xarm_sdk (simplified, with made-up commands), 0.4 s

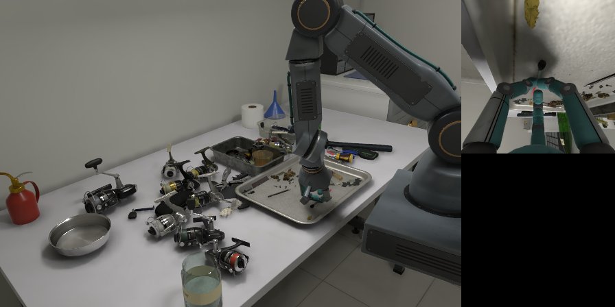R 381 -53 23, 5 -47 -88, 91 -35 23, 8, tips 0 -10 147, 6 2 146, -16 9 146. Camera 23 885 619, 53 -74 -41, -82 -57 -4
arm.set_servo_cartesian([380.9, -52.7, 23.2, 165.1, 23.9, 62.6])
arm.set_gripper_position(46)
arm.move_thumb(0.0, -10.3, 147.3)
arm.move_index(6.2, 2.5, 145.5)
arm.move_middle(-16.0, 9.2, 146.2)

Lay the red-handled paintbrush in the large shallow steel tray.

arm.set_servo_cartesian([390.1, -55.3, 61.6, 164.9, 22.9, 60.5])
arm.set_gripper_position(349)
arm.move_thumb(0.0, -40.5, 146.2)
arm.move_index(35.1, 19.4, 146.2)
arm.move_middle(-41.1, 23.6, 146.2)
